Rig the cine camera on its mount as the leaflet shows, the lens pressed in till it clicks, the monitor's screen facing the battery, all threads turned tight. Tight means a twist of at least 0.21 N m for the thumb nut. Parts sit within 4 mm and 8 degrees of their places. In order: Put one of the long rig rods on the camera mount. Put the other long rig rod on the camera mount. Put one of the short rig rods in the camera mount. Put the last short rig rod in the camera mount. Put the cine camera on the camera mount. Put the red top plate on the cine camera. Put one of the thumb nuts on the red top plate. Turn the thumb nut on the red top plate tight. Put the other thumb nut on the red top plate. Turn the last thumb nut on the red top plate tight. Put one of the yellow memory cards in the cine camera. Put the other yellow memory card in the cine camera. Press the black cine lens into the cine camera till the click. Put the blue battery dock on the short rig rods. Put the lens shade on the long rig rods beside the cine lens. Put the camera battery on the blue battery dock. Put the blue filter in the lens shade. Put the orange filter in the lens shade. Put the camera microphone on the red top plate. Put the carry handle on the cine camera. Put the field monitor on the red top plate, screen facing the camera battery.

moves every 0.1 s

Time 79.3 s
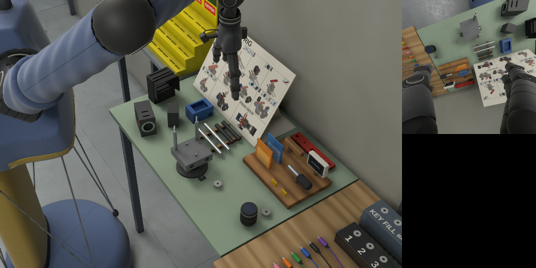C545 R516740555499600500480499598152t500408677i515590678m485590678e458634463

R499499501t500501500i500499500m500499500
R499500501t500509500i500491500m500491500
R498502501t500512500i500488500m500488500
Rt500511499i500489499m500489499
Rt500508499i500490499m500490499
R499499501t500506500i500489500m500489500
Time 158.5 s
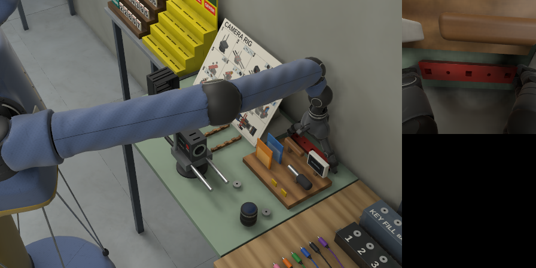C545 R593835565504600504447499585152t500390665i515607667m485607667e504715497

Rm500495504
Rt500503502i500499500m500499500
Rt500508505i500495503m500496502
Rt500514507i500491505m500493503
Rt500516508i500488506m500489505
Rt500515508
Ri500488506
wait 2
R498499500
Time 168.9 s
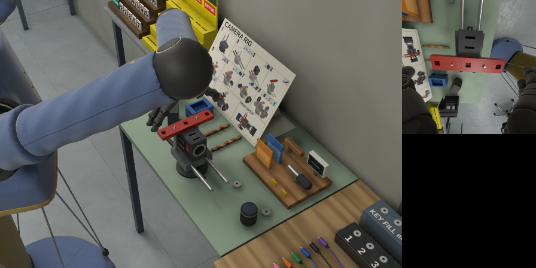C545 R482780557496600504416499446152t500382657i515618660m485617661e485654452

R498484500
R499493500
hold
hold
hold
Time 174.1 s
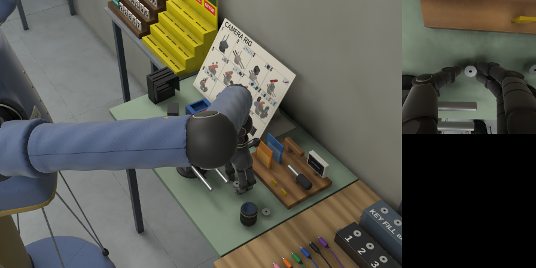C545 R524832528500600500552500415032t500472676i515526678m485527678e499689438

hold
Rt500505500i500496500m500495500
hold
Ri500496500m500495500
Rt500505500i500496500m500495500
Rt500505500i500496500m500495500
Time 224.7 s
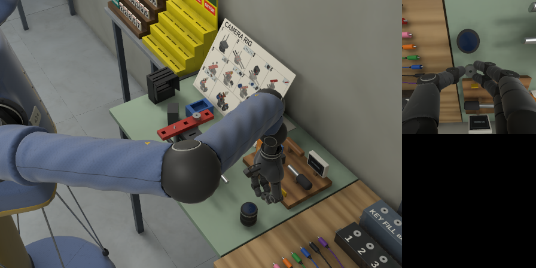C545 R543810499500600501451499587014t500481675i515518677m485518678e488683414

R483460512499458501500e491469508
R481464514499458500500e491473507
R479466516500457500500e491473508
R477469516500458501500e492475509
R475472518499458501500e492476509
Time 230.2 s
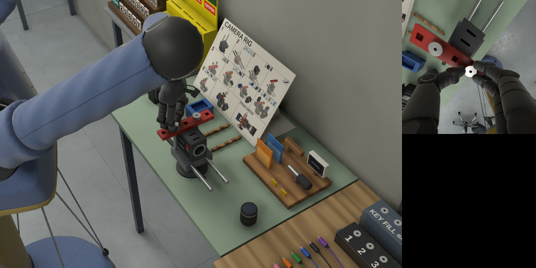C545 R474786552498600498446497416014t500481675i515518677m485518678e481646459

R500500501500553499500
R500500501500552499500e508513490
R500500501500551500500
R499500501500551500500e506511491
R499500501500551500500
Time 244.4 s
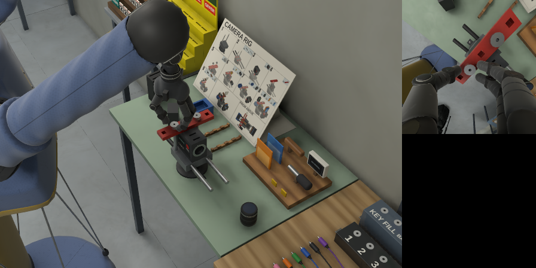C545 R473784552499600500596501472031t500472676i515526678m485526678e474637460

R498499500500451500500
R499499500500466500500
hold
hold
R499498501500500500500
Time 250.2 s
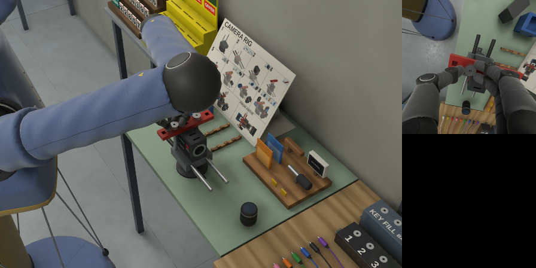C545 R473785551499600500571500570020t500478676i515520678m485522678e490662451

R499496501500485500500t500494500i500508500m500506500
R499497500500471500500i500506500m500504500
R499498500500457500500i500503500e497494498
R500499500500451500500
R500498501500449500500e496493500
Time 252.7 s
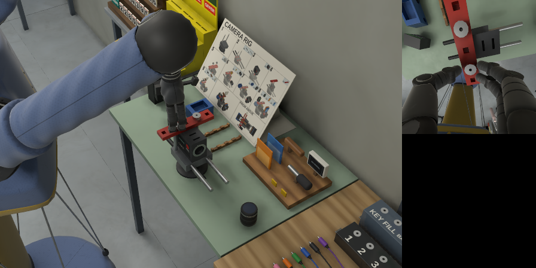C545 R473784552499600500536500407031t500473676i515526678m485526678e478643458

R498498500500450500500e494492502
R498499500500449500500
R498499500500450500500e494493502
R498499500500449500500
R498499499500449500500e494492501
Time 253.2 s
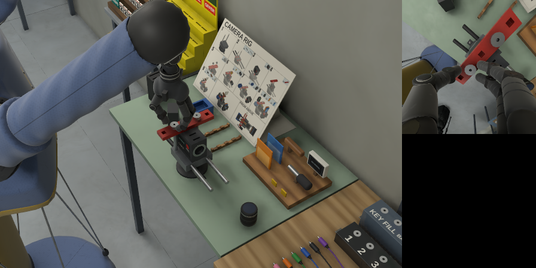C545 R473784552499600500596501472031t500473676i515526678m485526678e475638459

R498499499500449500500
R499499499500457500500
R499499500500476500500
hold
R499499501500499500500
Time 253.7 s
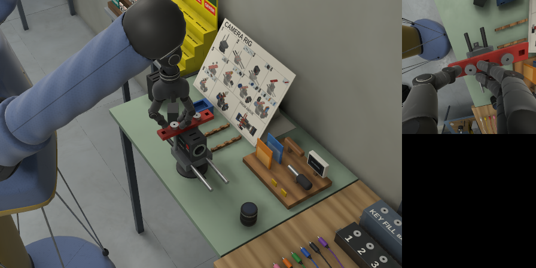C545 R473784551499600500598501520031t500473676i515526678m485526678e473636460

hold
hold
R499500501t500504500i500495500m500496500
R499502501
R499502501499501500500t500504501i500495500m500496501
R499500501499502500500t500504501i500495500m500496501e500500503
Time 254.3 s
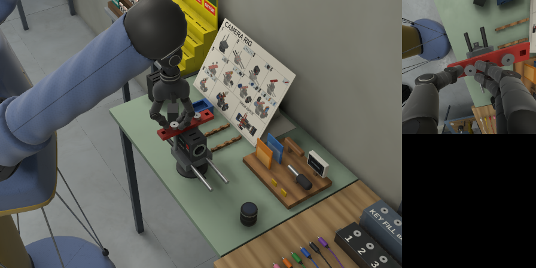C545 R473785551499600500598501520023t500477677i515521678m485522678e473636461

R499499501500504500500t500505500i500495500m500495500e500500501
R498499501500508500500t500506500i500495500m500494500
R498499501500523499500t500501499i500499499m500498499
R499499502500538499500t500507497i500494497m500494497
R499499502500547500500t500514494i500489495m500488495e507510495
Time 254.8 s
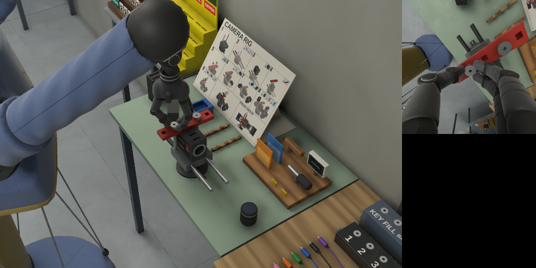C545 R473785552500600500598500480016t500480676i515518678m485519678e474638461

R499499502500549500500t500519491i500485494m500484494
R499498502500550500500t500519492i500486495m500486495e507509496
R500498502500551499500
R500498502500552499500t500517493m500486495e507510496
R500498502500552500500
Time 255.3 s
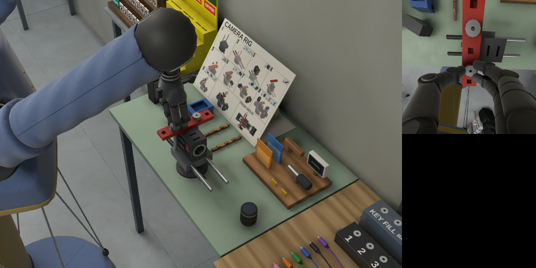C545 R474785552499600500544500410013t500482676i515517678m485518678e478642459

R500498501500551500500e507510495
R500498501500552500500
R500498501500552499500e506509496
R500499501500552499500
R500498501500552500500e506510495
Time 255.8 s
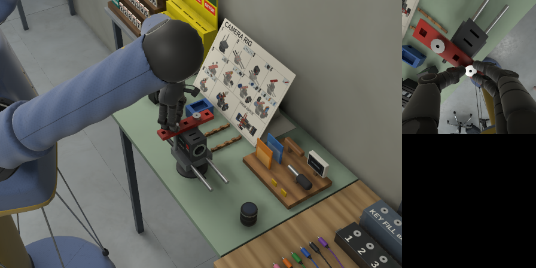C545 R474785552500600500454500411013t500482676i515517678m485518678e481647457

R500498501500551500500
R499499500500552500500e506510495
R499499500500551500500
R499498500500549500500e504508496
R499498500500549500500
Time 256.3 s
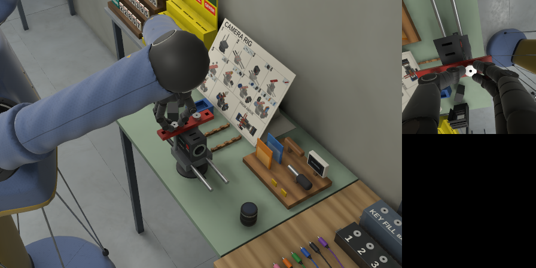C545 R475785552499600500402499482013t500482676i515517678m485518678e484651454

R498499501500550499500
R498499501500549500500e505509497
R498498501500549500500
R498498501500549500500
R498499501500550500500e505510496
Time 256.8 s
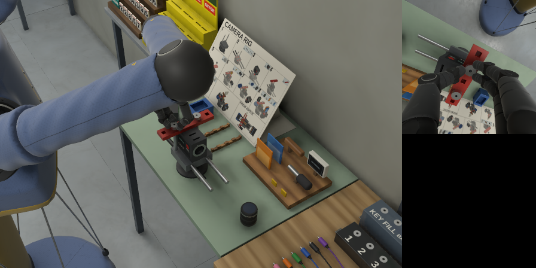C545 R474785551499600500424500565013t500482676i515517678m485518678e486656452

R498499501500550500500
R498498501500549500500e504508496
R498498501500550500500
R498499501500549500500e504508497
R498499502500549500500
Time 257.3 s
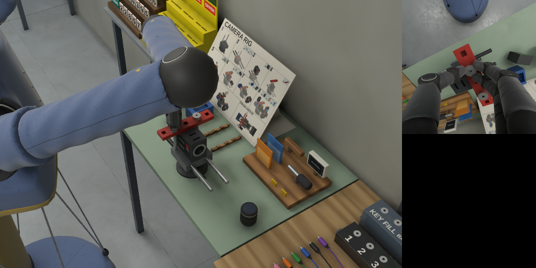C545 R474785551499600500502500600013t500481676i515517678m485518678e488659451

R497498502500549500500
R498499502500550500500e504509497
R498499502500550499500
R498498502500537499500
R498499502500517500500
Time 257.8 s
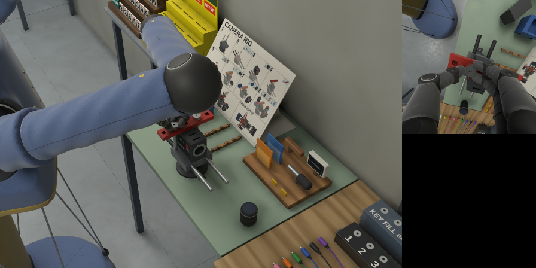C545 R473785551499600500571501570013t500481676i515517678m485518678e490663451

hold
R499498501500500500500
Rt500517493m500487495
R499498501500500500500t500508497i500494498m500494498
R499498501500502500500t500499500i500501500m500501500
Rt500498500i500502500m500502500
R499497501500499499500t500498500i500503500m500503500
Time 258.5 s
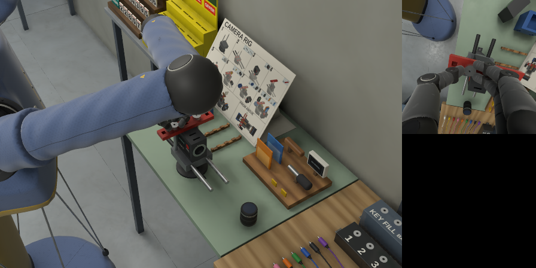C545 R473785551499600500574501568017t500479676i515518678m485519678e490663451

R499497501500494499500t500497500i500504500m500503500
R498496501500490500500t500494500i500507500m500506500e498496497
R499497500500478500500e497495497
R500498500500463500500
R500499500500453500500m500502500e497496498
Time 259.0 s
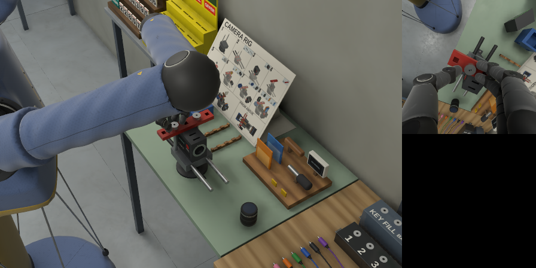C545 R474784551500600500548500588030t500473677i515525678m485526678e489661451

R500498501500450500500i500501500
R500498501500449500500e496493500
R500499501500449500500
R500499501500449500500e497495501
R500499501500449500500
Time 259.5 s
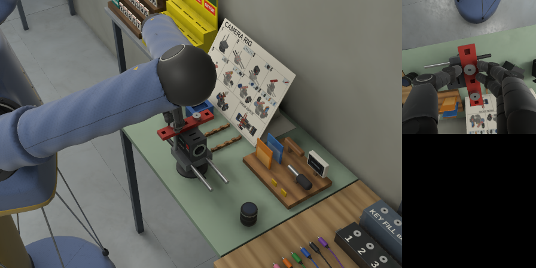C545 R474784551499600500460500592031t500472677i515526678m485526678e487657451

R500499502499450500500e497493502
R500499502500450500500
R500498503500449500500e495492503
R499499502500449500500
R499499502500449500500e495492503
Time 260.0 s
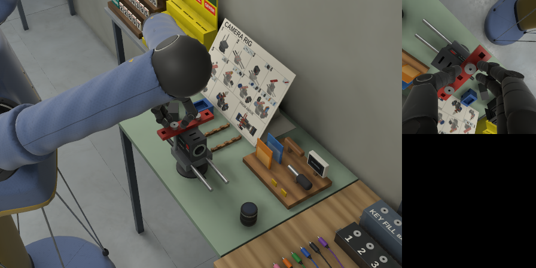C545 R475784552499600500403499525031t500472677i515526678m485526678e485653453

R498499502500449500500
R498498502500450499500
R498499502500450500500e496493503
R498499502500450500500
R498499502500449500500e495492503
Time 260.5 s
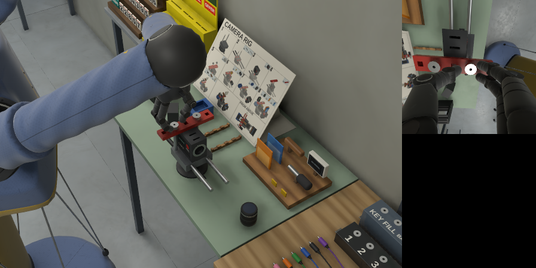C545 R474784552499600500421499439031t500472677i515526678m485526678e482649455

R498499501500449500500
R498499501500450500500e495493502
R497499501500450500500
R497499501500450500500e495492503
R497499501500449500500
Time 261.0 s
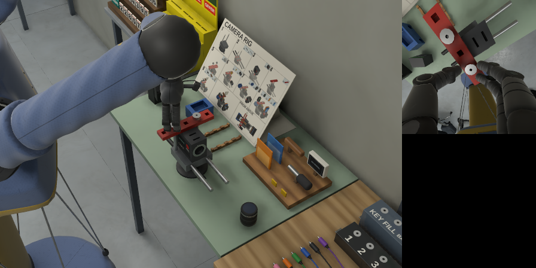C545 R474784553499600500500500400031t500472677i515526678m485526678e479644457

R498499500500449500500
R498499500500449500500e494493501
R498498500500450500500
R498498500500450500500e493492502
R497499500500450500500
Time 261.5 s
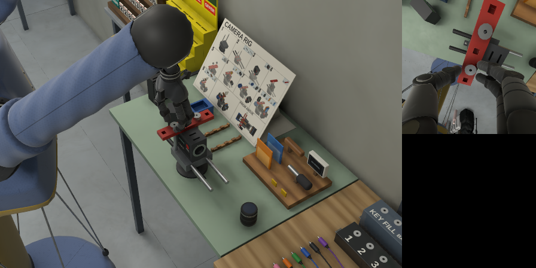C545 R473784552499600500579500439031t500472677i515526678m485526678e476640459

R498499499500450500500e495493502
R499499499500450500500
R499499499500451500500e494493503
R498499500500466500500
R498499500500485500500
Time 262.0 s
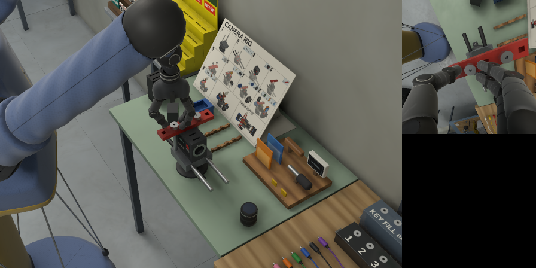C545 R473784552499600500599500517031t500472677i515526678m485526678e472635461

R499499500
hold
R499499501499500500500t500502500i500498500m500497500
R499500501t500505500i500495500m500495500
R499502501m500495500
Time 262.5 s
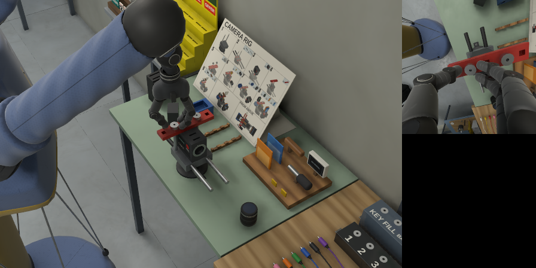C545 R473784551499600499598501520028t500474677i515525678m485524678e473635461

R500502501500501500500t500505500i500495500m500495500
Rt500505500i500495500m500495500
R499499501500503500500t500505500i500495500m500495500
R498499501500506500500t500499500i500495500m500498500
R499499501500519499500t500504498i500498499m500497498
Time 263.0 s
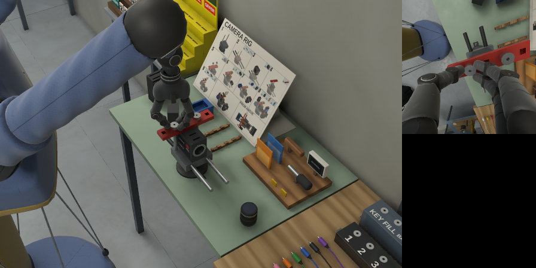C545 R473785551499600499599501515018t500479677i515519678m485520679e473636461

R499500502500534499500t500514494i500490496m500489496e506507496
R499500502500545500500t500524489i500484493m500482493
R499499502500549500500t500527487i500481492m500480492e508510495
R500499502500550499500i500481492m500480492
R500499502500550499500e507509496
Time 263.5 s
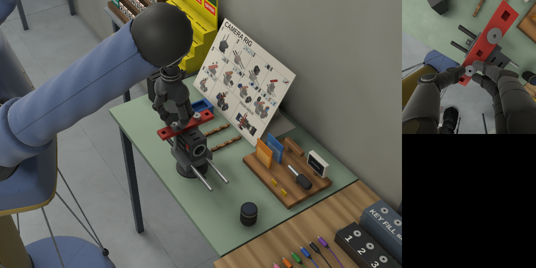C545 R473785552499600500582500443013t500481676i515516677m485517677e476640460

R500499502500551500500
R500499502500551500500e507510495
R500499502500550499500
R500498501500551499500e506509496
R501498501500550499500
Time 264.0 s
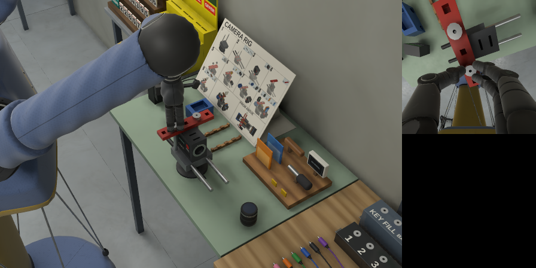C545 R474785552499600500505500400013t500482675i515517677m485517677e480645458

R501499501500550500500e507510495
R501499501500551500500
R500498501500551500500e506509495
R500498500500551499500
R500498500500551499500e505509496
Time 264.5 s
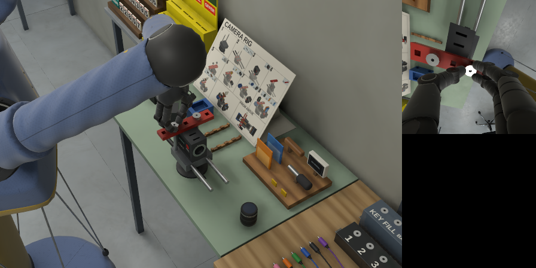C545 R475785552499600500425499434013t500482675i515517677m485517678e483649455

R500498500500551500500
R500498500500550500500e505510495
R500499500500550500500
R499498500499551499500e505508497
R499498500499551500500e504507497
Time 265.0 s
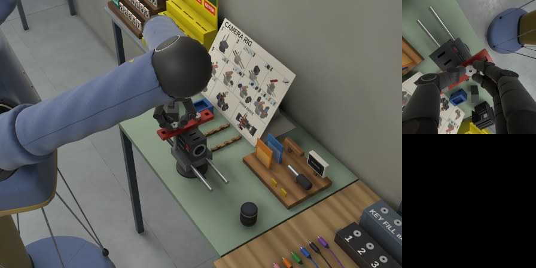C545 R475785551499600500402499520012t500482675i515517677m485518678e485654453

R499498501500551500500
R499498500500551499500e505509495
R499499500500545499500
R499498501500539500500t500523489i500480491m500479491e503506497
R499499501500531500500
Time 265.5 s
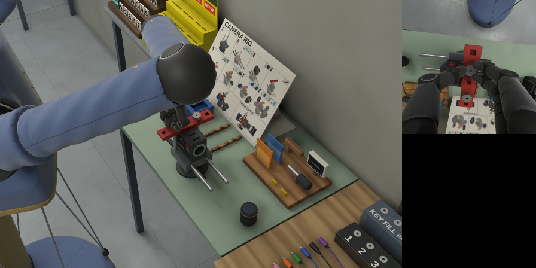C545 R474785551499600500448500585012t500482675i515517677m485518678e487657452

R499499501500526500500
R499499501500516500500
hold
R500499502500502500500
hold
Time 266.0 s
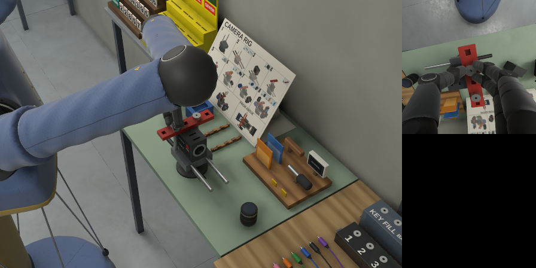C545 R474785551499600499470500595012t500482675i515516677m485518678e488658452

R500499502500502500500
R500499501501512500500
R499500501501525500500e502505495
R499500501500523500500
R500501501500512500500t500516493i500485493m500480491
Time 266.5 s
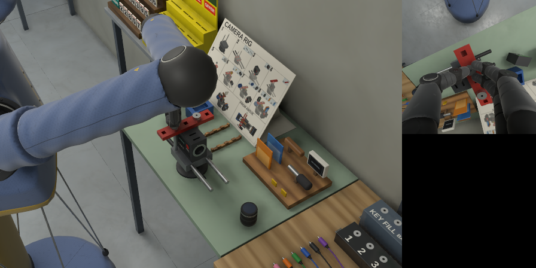C545 R474784551499600499493501600004t500489672i515514677m485517678e488659452

Rt500513494i500487494m500483493
hold
Rt500513495i500488495m500485494
R500502501500502499500t500505498i500495498m500493498
R500502501500503499500t500499500i500501500m500501500
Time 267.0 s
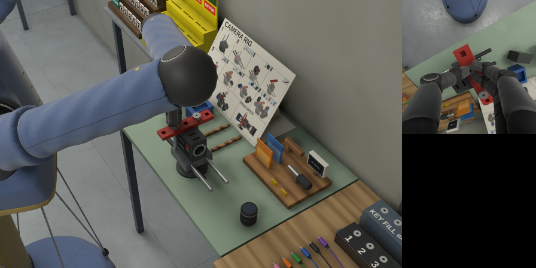C545 R474784551499600499497501600004t500489672i515514677m485517678e488659452

Rt500498500i500502500m500502500
R501501500501499500500t500496500i500504500m500503500
R501500500501494500500t500495501i500505501m500503500
R501499500500488500500t500488503i500511501m500507500
R501498501500475499500t500483505i500513502m500507501
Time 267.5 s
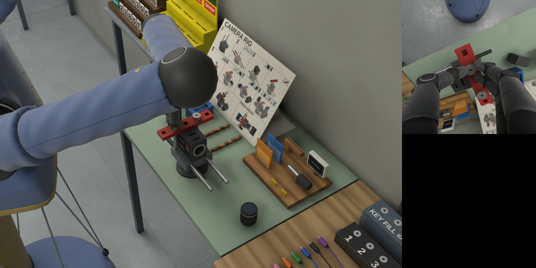C545 R474784551499600500486500599018t500481673i515520677m485523678e488659451

R500498502500461499500t500484504i500514501m500505500e496494501
R499498502500453500500t500494502i500507501m500502500
R499498502500450500500i500500501e495492501
R500499501500450500500i500497500
R500499501500449500500e496492502
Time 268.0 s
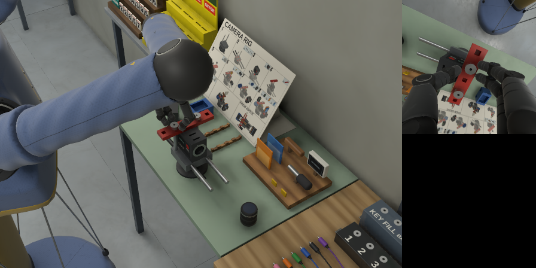C545 R475784551499600500416499554033t500472676i515528678m485527678e486655452

R499499502500449500500
R499499502500449500500e496493503
R498499502500449500500
R499498502500449500500e495493503
R498499502500449500500
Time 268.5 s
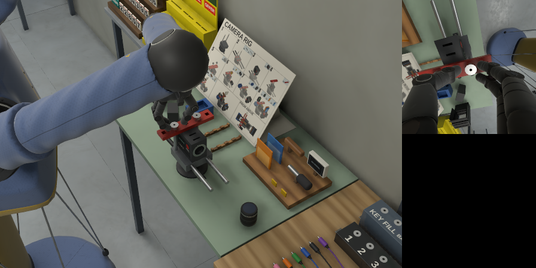C545 R475784552499600500406499466032t500472676i515527678m485527678e483651454

R498499502500449500500e495493504
R498499502500449500500
R498498502500449500500e495492503
R497499501500452500500
R498499501500469500500
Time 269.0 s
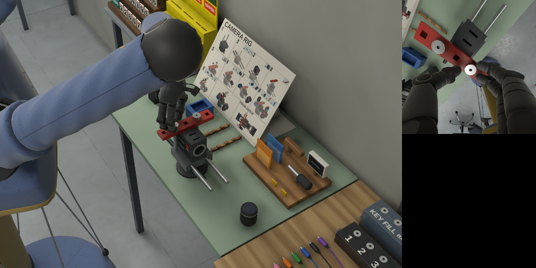C545 R474784552499600500466499406032t500472676i515527678m485527678e481646456

hold
hold
hold
R498503501t500504500i500495500m500496500
R498506501
R499505500500501499500t500504500m500496500
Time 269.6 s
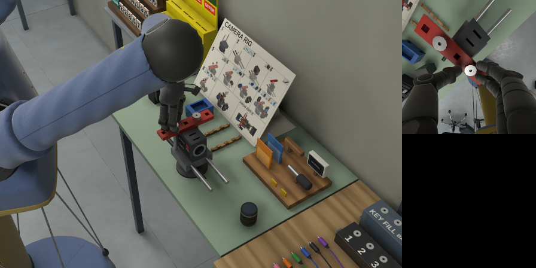C545 R474785552499600500470499405027t500475676i515524678m485524678e481647457

R499502500500502499500t500504500i500495500m500496500
R499500501500504500500t500504500m500496500
R499499501500506500500t500504500i500495500m500496500
R499499501500508500500t500504500i500495500m500501500e500501498
R499500501500511500500t500501500i500501500
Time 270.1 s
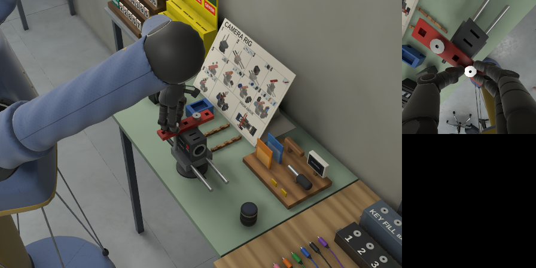C545 R474786552500600500462500408018t500479677i515518678m485521678e482648457

R499500501500516500500t500509496i500494497m500492497
R499500501500519500500t500517492i500486494m500484494
R499499500500518500500t500521491i500483494m500482494
R499499500500515500500t500518492i500485495m500485495
R499499501500509499500t500521491i500484494m500483494
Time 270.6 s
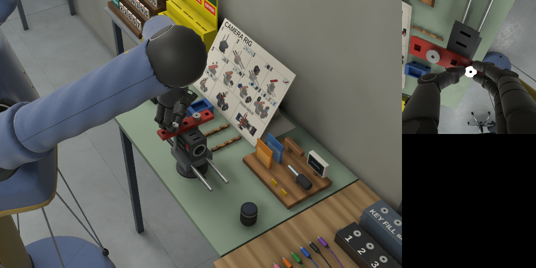C545 R475786552499600500437500422014t500481676i515516677m485520677e483650455

Rt500524489i500483493m500481493
R498499501t500525488i500482492m500479492
R498499501500501500500
Rt500519492i500487495m500484495
Rt500507498i500496499m500495499
Rt500499500i500501500m500501500
Rt500498500i500502500m500502500
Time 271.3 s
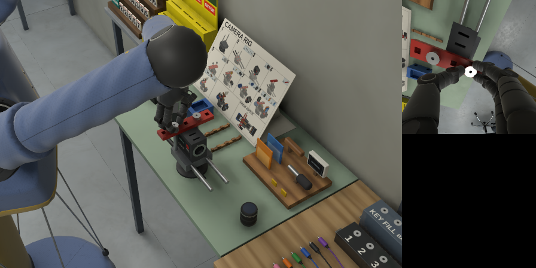C545 R475786552500600500435500424017t500479676i515517678m485521678e483649456

Rt500497500i500503500m500503500
Rt500496500i500505500m500504500
Rt500493500i500510500m500507500
Rt500493500i500511500m500507500
R499499501t500494500m500507500
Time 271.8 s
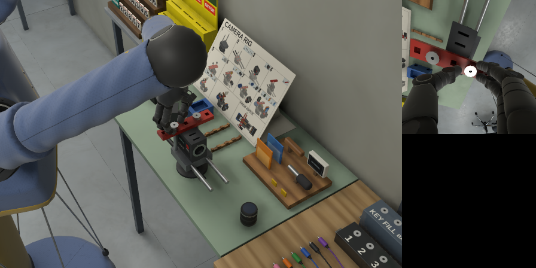C545 R474786552500600500435500424033t500472676i515527677m485528677e483650456

Rt500498501i500502501m500505501
R499498501m500500501
R499493501t500505499i500497500m500497500e497495498
R499487501t500513496i500491497m500489497
R499481501t500501500i500499500m500498500
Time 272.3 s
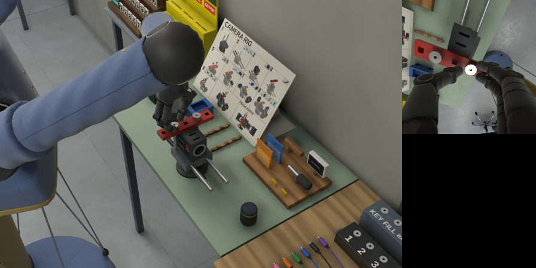C545 R475783552500600500435500424023t500478675i515524677m485524677e481647455

R498481500t500496502
R499487500t500493502
R499494501
Ri500501500
hold
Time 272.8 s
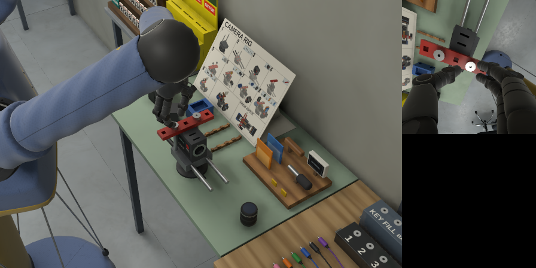C545 R475779552500600500435500424033t500471677i515527678m485527678e479645454

R500499500t500504500i500496500m500496500
R508495497500502500500t500505500i500495500m500495500
R520493493499504501500t500505500i500495500m500495500
R535498488499505501500t500505500i500495500m500495500e502505487
R546506485499505501500t500502500i500499500m500499500e505510487
